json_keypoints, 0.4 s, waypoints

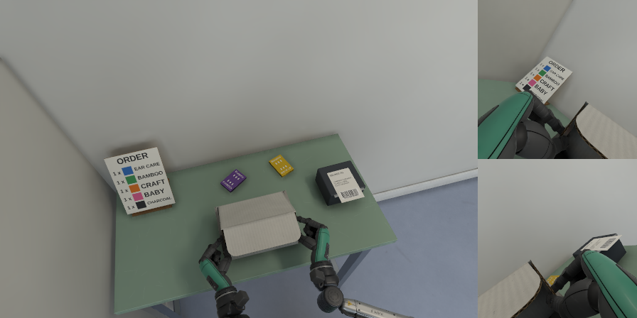R 654 -1 106, 81 53 -23, 58 -77 25, 0, tips 17 36 124, 16 53 126, 6 45 63, -10 42 56, -22 42 51. L 633 220 105, 89 -39 -23, -44 -86 -25, 0, tips 16 -35 125, 18 -51 126, 6 -45 63, -10 -43 56, -22 -42 51. Base. Camera 308 149 933, 59 -2 -81, -14 -99 -8
{"right": {"points": [556.0, -64.7, 133.8, 647.8, 7.0, 103.2, 659.4, -8.5, 108.3], "thumb": [16.8, 36.4, 124.2], "index": [16.4, 52.9, 125.9], "middle": [6.4, 44.7, 63.2], "ring": [-9.7, 42.5, 56.1], "little": [-22.1, 42.4, 50.9]}, "left": {"points": [525.4, 266.3, 133.1, 628.1, 211.3, 102.8, 636.9, 228.6, 107.8], "thumb": [15.9, -35.1, 124.6], "index": [18.0, -51.1, 125.7], "middle": [6.3, -44.9, 63.1], "ring": [-10.3, -42.8, 56.2], "little": [-22.1, -42.0, 51.0]}, "base": [0.0, 0.0, 0.000]}

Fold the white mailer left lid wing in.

{"right": {"points": [559.7, -61.4, 140.0, 650.0, 10.5, 105.7, 661.8, -4.9, 110.4], "thumb": [16.7, 54.6, 117.7], "index": [20.5, 31.9, 116.6], "ring": [-9.8, 42.6, 55.9], "little": [-21.8, 42.4, 50.9]}, "left": {"points": [529.5, 265.0, 140.8, 630.9, 209.3, 107.7, 639.9, 226.5, 112.3], "thumb": [16.4, -56.8, 116.4], "index": [19.9, -31.7, 117.1], "ring": [-10.4, -43.0, 56.2], "little": [-21.3, -41.1, 50.9]}, "base": [0.2, 0.0, 0.000]}
